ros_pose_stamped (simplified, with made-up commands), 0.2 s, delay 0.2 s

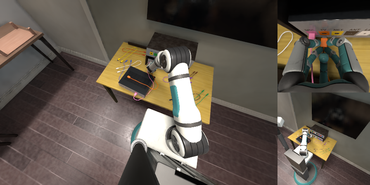R 693 333 813, 64 11 -76, -60 -54 -59, 21, tips 0 -27 147, 25 -8 147, 6 5 146, 12 -17 93, -7 -6 146. Base. Camera -1 212 1637, 39 16 -91, 37 -93 0
pose: {position: {x: 0.6934, y: 0.3326, z: 0.8128}, orientation: {x: -0.833, y: 0.431, z: -0.277, w: 0.210}}
gripper: {position: 0.0213}
thumb: {thumb_x: 0.0000, thumb_y: -0.0268, thumb_z: 0.1465}
index: {index_x: 0.0254, index_y: -0.0084, index_z: 0.1465}
middle: {middle_x: 0.0065, middle_y: 0.0051, middle_z: 0.1456}
ring: {ring_x: 0.0122, ring_y: -0.0170, ring_z: 0.0931}
little: {little_x: -0.0072, little_y: -0.0057, little_z: 0.1458}
base: {forward: 0.0000, left: 0.0000, turn_left: 0.000}

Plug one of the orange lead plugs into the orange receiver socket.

pose: {position: {x: 0.6984, y: 0.3329, z: 0.8117}, orientation: {x: -0.834, y: 0.431, z: -0.230, w: 0.256}}
gripper: {position: 0.0192}
thumb: {thumb_x: 0.0000, thumb_y: -0.0270, thumb_z: 0.1466}
index: {index_x: 0.0253, index_y: -0.0090, index_z: 0.1465}
middle: {middle_x: -0.0030, middle_y: -0.0037, middle_z: 0.1372}
ring: {ring_x: 0.0120, ring_y: -0.0167, ring_z: 0.0936}
little: {little_x: 0.0053, little_y: 0.0023, little_z: 0.1364}
base: {forward: 0.0000, left: -0.0001, turn_left: 0.000}
